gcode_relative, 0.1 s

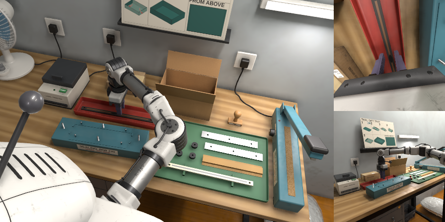R 810 139 49, -1 0 -100, -100 -6 1, 27. Base. Camera 58 -219 945, 66 14 -74, 26 -97 5

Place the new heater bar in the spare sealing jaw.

G91 G1 X-7.3 Y-19.6 Z8.7 A0.0 B0.0 C0.0 S30.1
